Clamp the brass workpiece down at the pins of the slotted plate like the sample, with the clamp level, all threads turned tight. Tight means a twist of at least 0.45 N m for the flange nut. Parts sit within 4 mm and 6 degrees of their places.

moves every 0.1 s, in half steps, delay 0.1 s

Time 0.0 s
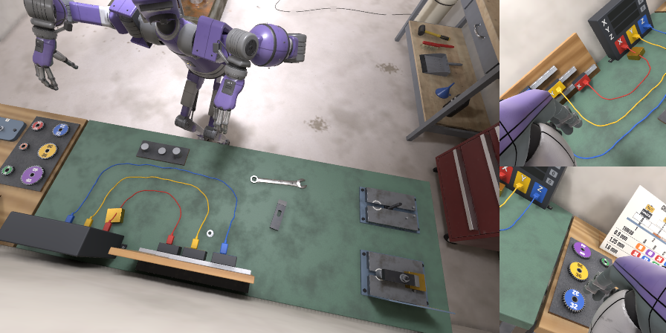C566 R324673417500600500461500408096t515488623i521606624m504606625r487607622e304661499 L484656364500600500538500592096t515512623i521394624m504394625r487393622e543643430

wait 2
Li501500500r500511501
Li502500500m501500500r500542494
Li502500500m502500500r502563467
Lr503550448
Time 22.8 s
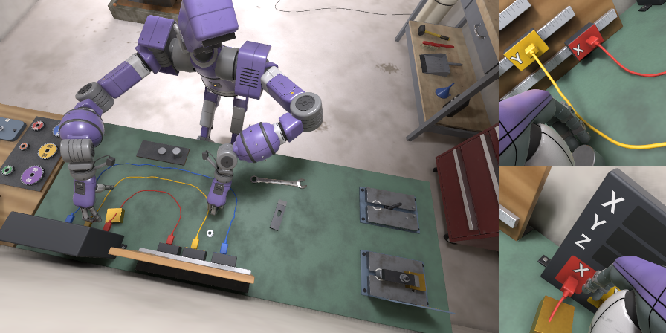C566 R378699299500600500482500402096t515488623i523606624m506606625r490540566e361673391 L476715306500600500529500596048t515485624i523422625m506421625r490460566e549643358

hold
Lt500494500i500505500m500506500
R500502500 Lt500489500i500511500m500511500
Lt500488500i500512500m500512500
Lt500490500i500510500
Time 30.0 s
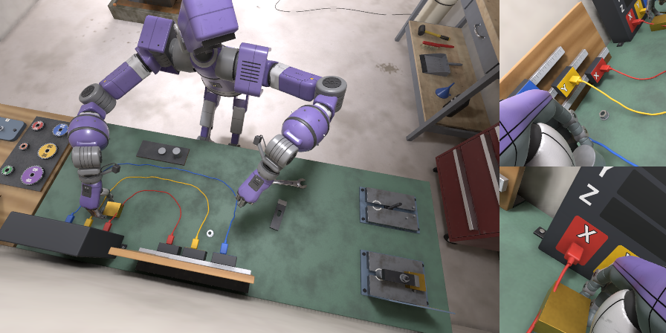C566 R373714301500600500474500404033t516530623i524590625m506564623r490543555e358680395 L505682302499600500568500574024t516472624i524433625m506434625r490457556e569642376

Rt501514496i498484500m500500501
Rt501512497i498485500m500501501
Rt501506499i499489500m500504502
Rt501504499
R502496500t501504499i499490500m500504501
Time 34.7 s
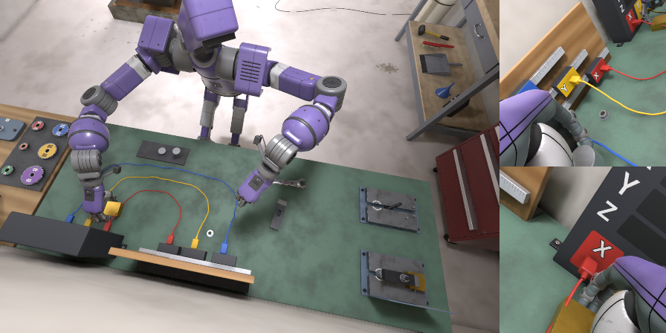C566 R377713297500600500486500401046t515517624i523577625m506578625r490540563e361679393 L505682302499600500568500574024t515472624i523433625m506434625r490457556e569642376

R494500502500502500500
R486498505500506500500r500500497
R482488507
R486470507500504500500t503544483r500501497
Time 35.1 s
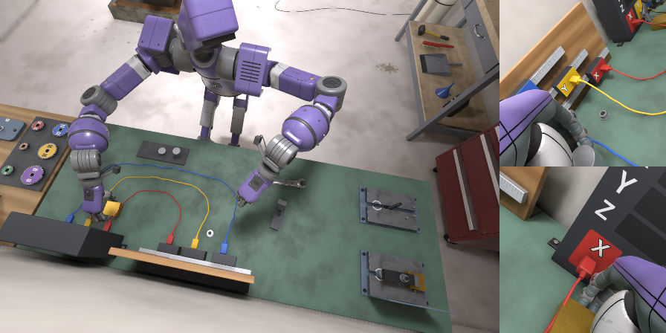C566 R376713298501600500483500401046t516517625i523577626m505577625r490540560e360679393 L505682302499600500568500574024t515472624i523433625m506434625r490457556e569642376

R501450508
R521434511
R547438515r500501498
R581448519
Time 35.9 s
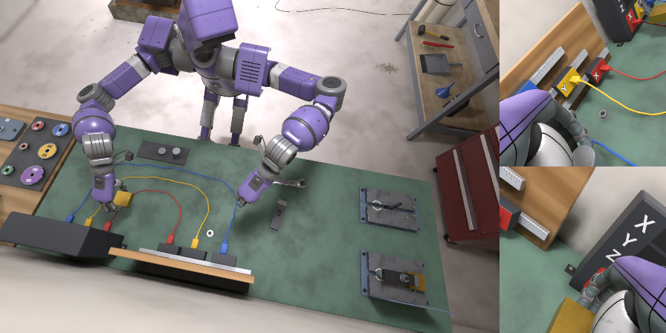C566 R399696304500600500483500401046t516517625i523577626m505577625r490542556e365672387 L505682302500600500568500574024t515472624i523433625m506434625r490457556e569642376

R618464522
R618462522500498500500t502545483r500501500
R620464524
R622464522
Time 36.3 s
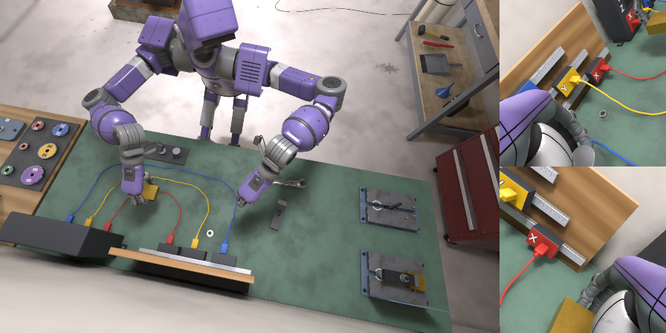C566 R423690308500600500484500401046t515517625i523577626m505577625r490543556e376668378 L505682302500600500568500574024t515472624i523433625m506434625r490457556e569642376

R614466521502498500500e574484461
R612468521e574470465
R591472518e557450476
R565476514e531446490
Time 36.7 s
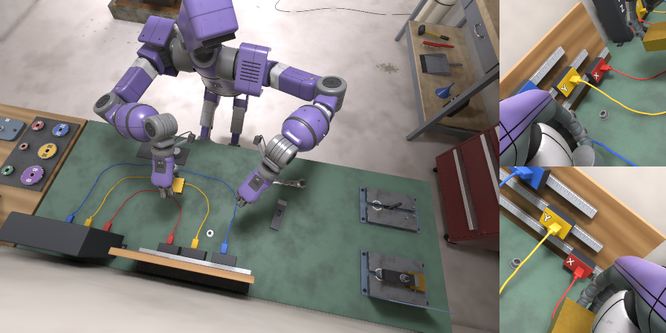C566 R447684313500600501485500401046t514517625i523576626m505577625r490543556e390661371 L505682302500600500568500574024t515472624i523433625m506434625r490457556e569642376

R535486508e516464497
R514492503
R502496500
hold
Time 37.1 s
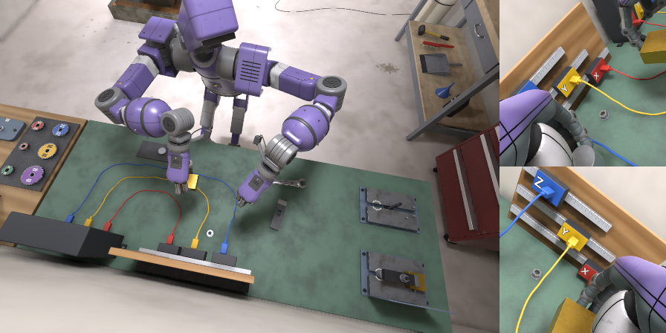C566 R453682314500600501485501401046t514517625i523576626m505577625r490543556e393657371 L505682302500600500568500574024t515472624i523433625m506434625r490457556e569642376

hold
hold
B500502500
B500504500
B499506500
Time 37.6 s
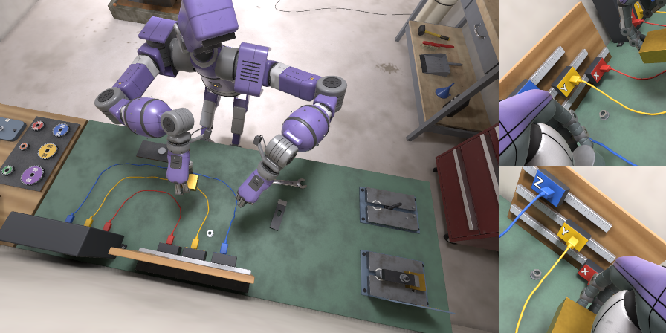C566 R454682314500600501485501401046t514517625i523576626m505577625r490543556e393657371 L505682302500600500568500574024t515472624i523433625m506434625r490457556e570642376

B499508500
B499511501
B500514501
B500515501
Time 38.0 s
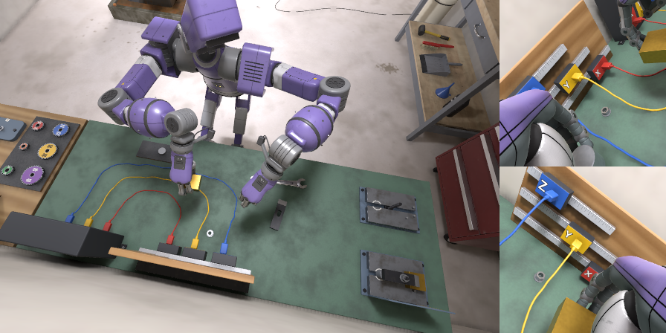C566 R458682314500600501485501401046t514517625i523576626m505577625r490543556e398657370 L509682302500600500567500574024t515472624i523433625m506434625r490457556e574642376

B499517500
B499519501
B499521501
B499523501
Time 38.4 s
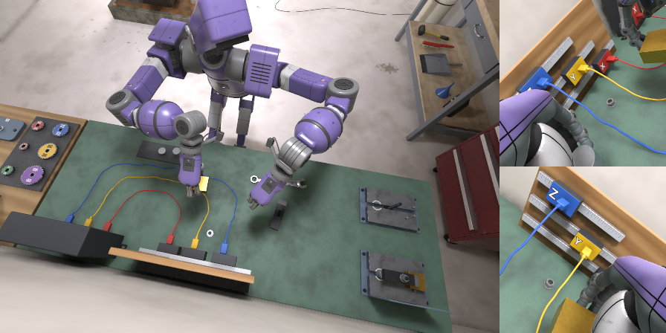C566 R465682312500600501486501401046t514517625i523576626m505577625r490543556e405657368 L516682301500600500567500574024t515472624i523433625m506434625r490457556e582642374

B498525501
B498527501
B498528501
B499530501
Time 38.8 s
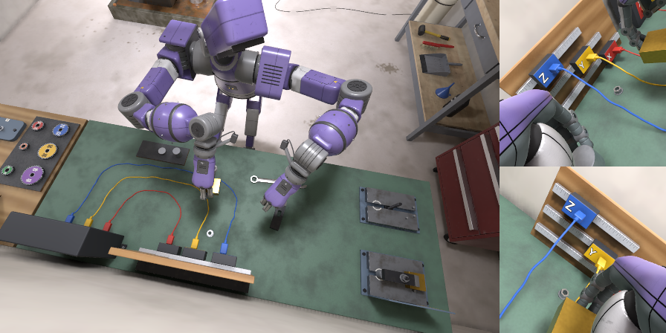C566 R478682310500600501486501401046t514517625i523576626m505577625r490543556e417657366 L529682299500600500567500574024t515472624i523433625m506434625r490457556e593642373

B499531501
B498534501
B498534501
B498536502
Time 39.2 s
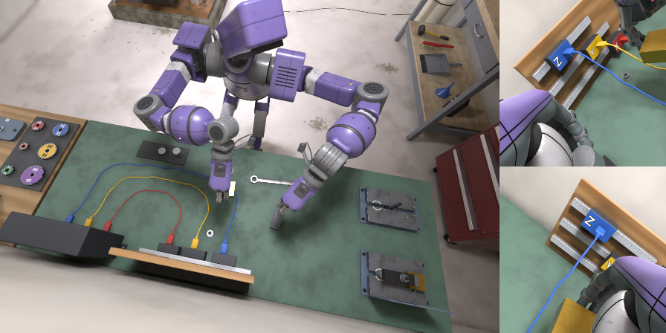C566 R490682308500600501486501401046t514517625i523576626m505577625r490543556e430657364 L541682297500600500567500574024t515472624i523433625m506434625r490457556e607642371

B498537502
B498538502
Rt505545483 B498538501
B498540501
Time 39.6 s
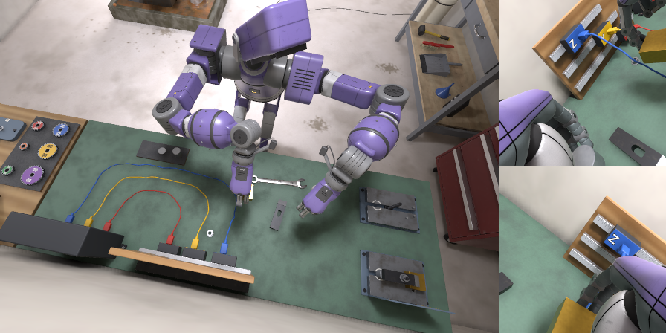C566 R506682305500600501487501401046t514517625i523576626m505577625r490543556e446657361 L557682294499600500566500575024t515472624i523433625m506434625r490457556e623642369

B498540501
B497541502
B497542502
B498543502
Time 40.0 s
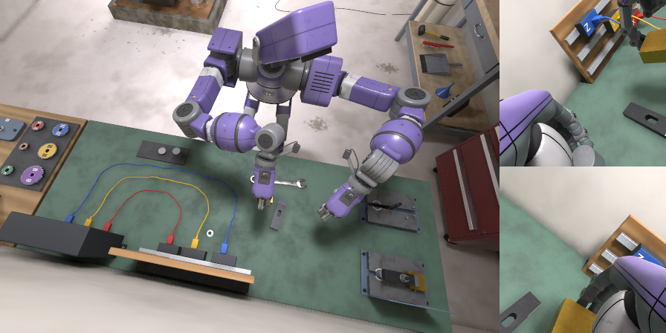C566 R523682303500600501487501401046t514517625i523576626m505577625r490543556e463657358 L574682292500600500566500575024t515472624i523433625m506434625r490457556e640642367

B498543502
B498542502
B497542502
B498542501
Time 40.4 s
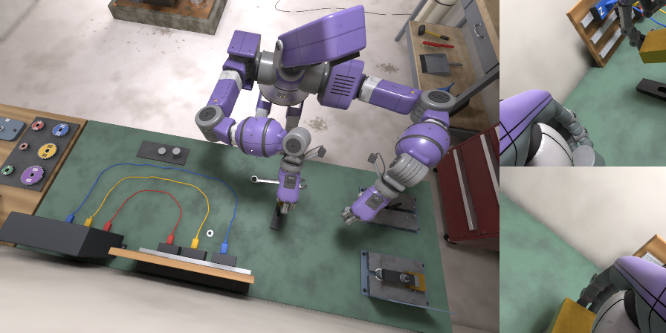C566 R541682300500600501488501401046t514517625i523576626m505577625r490543556e481657355 L593682289499600500566500575024t515472624i523433625m506434625r490457556e657642365

B498543501
B498543502
B497542502
B497542502
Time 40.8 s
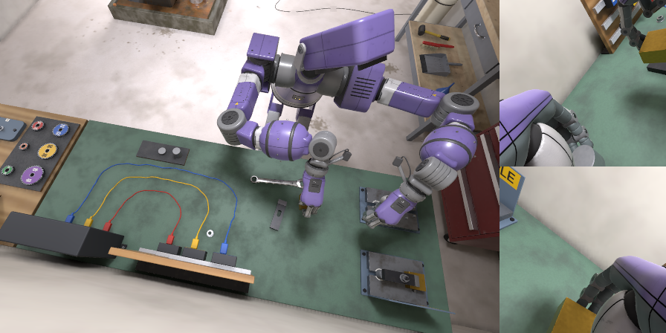C566 R559682297500600501488501401046t514517625i523576626m505577625r490543556e499657352 L611682287499600500565500576024t515472624i523433625m506434625r490457556e675642362

B498541501
B498539502
B498538502
B498538502
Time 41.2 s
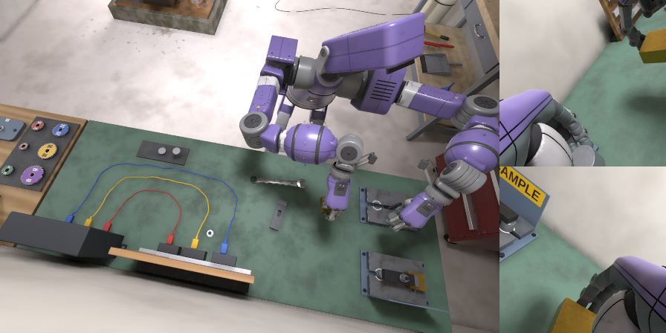C566 R577682295500600501489501401046t514517625i523576626m505577625r490543556e516657349 L628682285499600500565500576024t515472624i523433625m506434625r490457556e692642361

B498537501
B498536501
B498534501
B498533501
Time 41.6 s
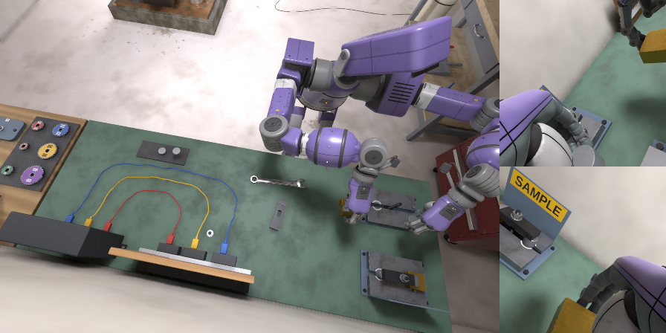C566 R592682293500600501489501401046t514517625i523576626m505577625r490543556e531657347 L644682283499600500565500576024t515472624i523433625m506434625r490457556e708642359

Ri498475493m501477493 B498531501
B499530501
B499529501
B499527502
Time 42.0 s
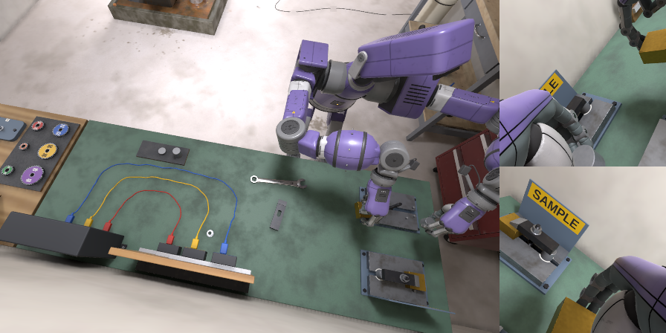C566 R605682291500600501489501401046t514517625i523576626m507578625r490543556e544657345 L657682281499600500565500576024t515472624i523433625m506434625r490457556e720642357

B498525501
B498523501
B499521501
B499519501
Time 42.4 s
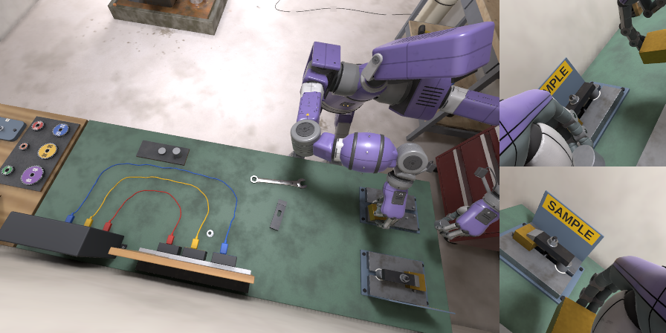C566 R616682290500600501490501401046t514517625i523576626m508578625r490543556e554657343 L668682280499600500564500577024t515472624i523433625m506434625r490457556e730642357

B499517501
B499515500
B500513500
Rt506545483m498477492 B500511500
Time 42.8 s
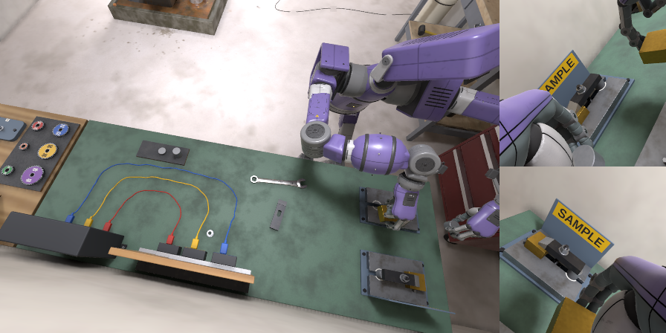C566 R624682289500600501490501401046t514517625i523576626m508578625r490543556e561657342 L676682279499600500564500577024t515472624i523433625m506434625r490457556e737642356

B499509501
B499506501
B500504500
hold
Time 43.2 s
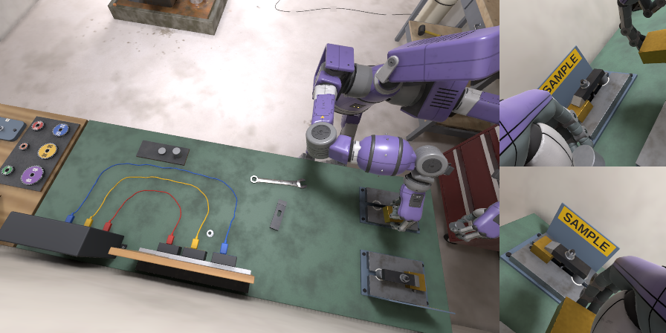C566 R627682288500600501490501401046t516516625i523577626m506577625r490543556e564657342 L679682279499600500564501577024t515472624i523434625m506434625r490457556e740642356

hold
hold
hold
hold
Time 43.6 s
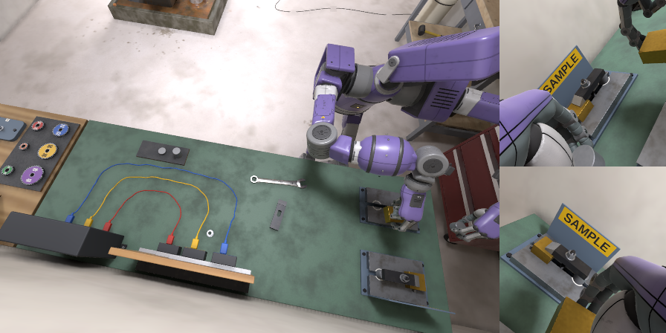C566 R627682288500600501490501401046t516516625i523577626m506577625r490543556e563657342 L679682279499600500564500577024t515472624i523433625m506434625r490457556e740642355

hold
R514494505500502500500e508486499 L497498486500498500500
R533490512e524472496 L494498468500496500500
R561486520500506498500e542456495 L489498451500492500500
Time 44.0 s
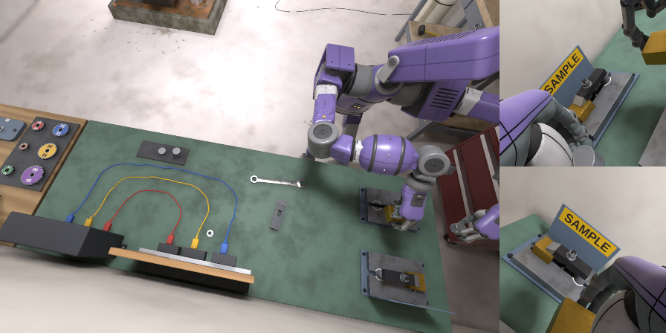C566 R630681289500600501489501401046t516516625i523577626m506577625r490543556e565654342 L678682276500600500563500578024t515472624i523434625m506434625r490457556e738641353

R580484527498508498500e560450496 L488498441500490500500
R596488534498508498500e578460495 L488498447500492500500
R601500536498510498500e586464498 L491498460498494498500
R590532530498508498500e572462505 L497498480
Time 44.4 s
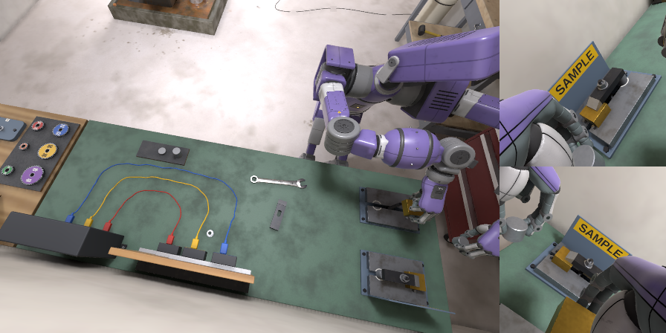C566 R648680295501600500483500401046t516516625i523577626m506577625r490543556e580646341 L676682265500600500559500581024t515472624i523434625m506434625r490457556e731638346

R574560525498508498500e562482504 L500498494
R543578515e536516498
R521580509e518534493 L498496500
R504566502t503545483e506530494
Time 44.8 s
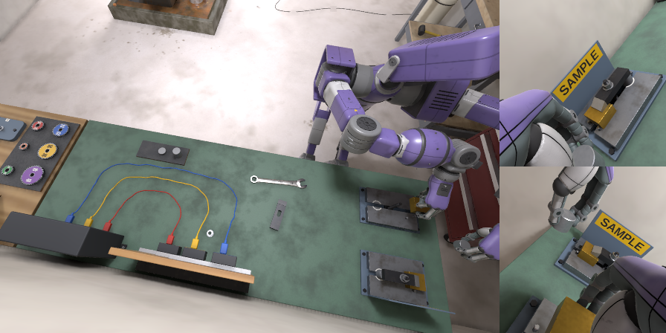C566 R659697299501600499479499402046t516516625i523577626m506577625r490543556e589647341 L676682264500600500558500581024t515472624i523434625m506434625r490457556e730639346

R500540500
R500518500
hold
hold
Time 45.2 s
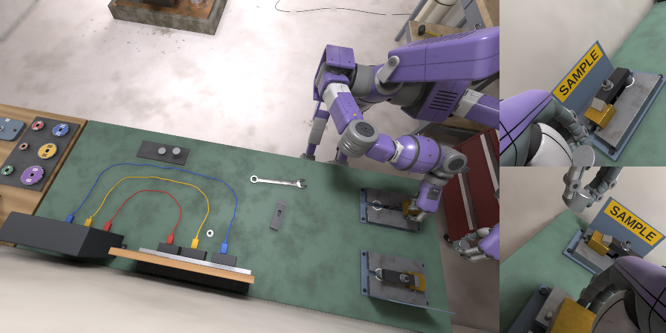C566 R659702298502600499479499402046t515516625i523576626m506577625r490543556e589650340 L676682264500600500558500581024t515472624i523434625m506434625r490457556e730638346

hold
R496504504502502500500
R494514504
R494518502502500500500
R498514500
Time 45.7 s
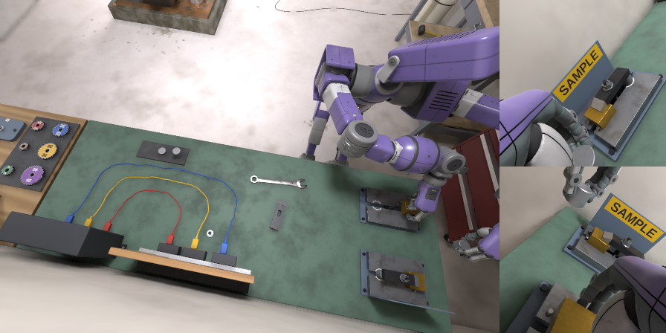C566 R658704299502600500479500402046t515516625i523576626m506577625r490543556e589652340 L676682264500600500558500581024t515472624i523434625m506434625r490457556e730638346

R502510498
R504508498
hold
R500498500
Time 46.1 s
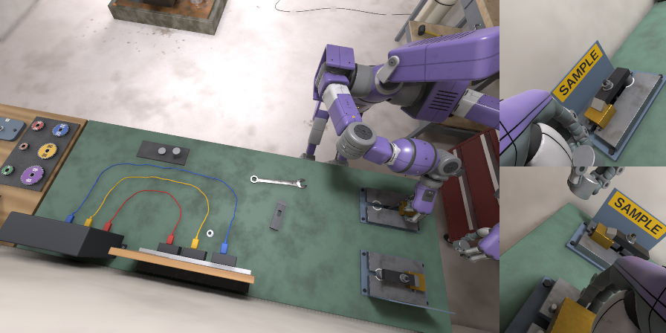C566 R659707299502600500479500402046t515516625i523576626m506577625r490543556e589653340 L676682264500600500558500581024t515472624i523434625m506434625r490457556e730638346

hold
hold
R500500500t501524495i499487498m500488497
Rt501500500i500499500m500499500
Rt500499500i500501500m500501500
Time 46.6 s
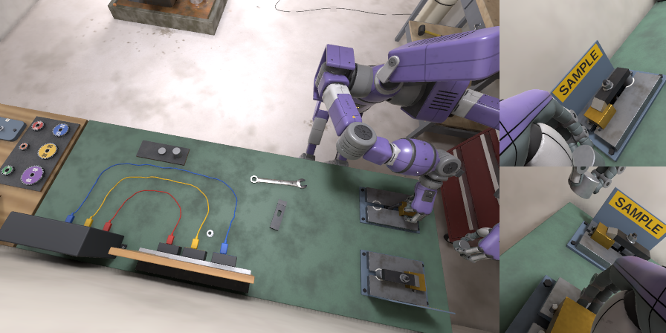C566 R659707298502600500479500402047t515515625i523577626m506577625r490543556e589653340 L676682264500600500558500581024t515472624i523434625m506434625r490457556e730638346

Rt500499500i500502500m500502500
Rt500499500i500502500m500502500
R500498502t500499500i500503500m500503500
Rt500493499i500507500m500507500r500498504 L500498500
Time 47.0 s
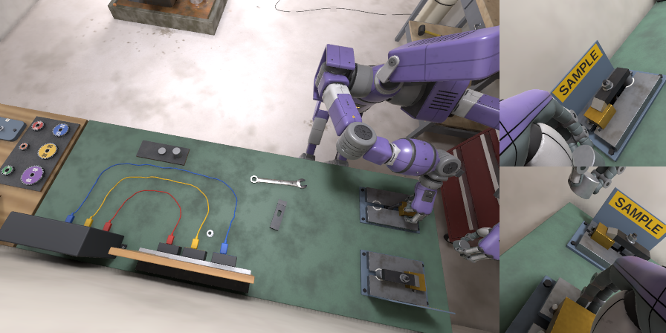C566 R659707298502600500479500402053t515513625i523580626m506580626r490543556e589653340 L676682264500600500558500581024t515472624i523434625m506434625r490457556e730638346

R500494500t500492500i500509500m500509500r500499505
R500482500t500494500i500506500m500506500r500499505
R498464500500502500500t500499500i500501500m500501500r500499505
R494436500500506500500r500499505
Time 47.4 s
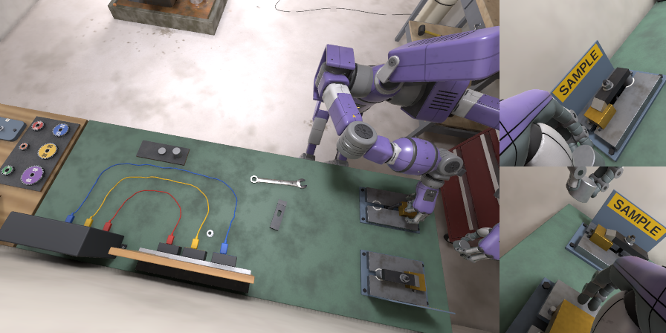C566 R659703299502600500478500402067t515506625i523587626m506588626r490541562e589651340 L676682264500600500558500581024t515472624i523434625m506434625r490457556e730638346

R488414503500514500500r500499504
R471412510500536500500e505442514
R451426517502560500500e509436517
R437460520502576502500e511442519
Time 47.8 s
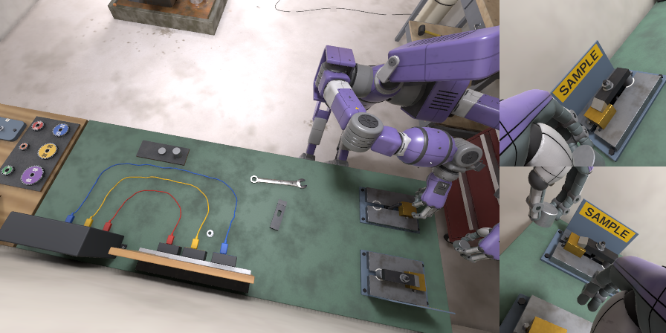C566 R651685301502600500450501413066t515506624i523587626m506587626r490540566e590640343 L676682264500600500558500581024t515472624i523434625m506434625r490457556e730638346

R433492520500582502500e509464513
R429510521500586502500
R429514521502584502500
R429518521502584502500e494500500
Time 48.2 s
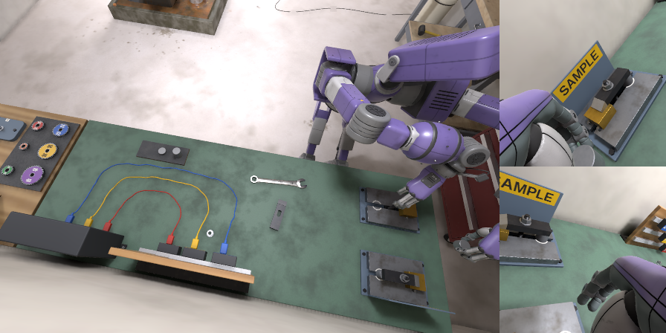C566 R637686305502600499410501456066t515507624i523587626m506587626r490540566e590636344 L676682264500600500558500581024t515472624i523434625m506434625r490457556e730638346

R429520519502586502500e492484507 L498498502
R429518517500586502500e489478509 L489498513
R427516515500586502500e480482507 L473496524
R429516513502584500500e476490504 L453496543500502500500
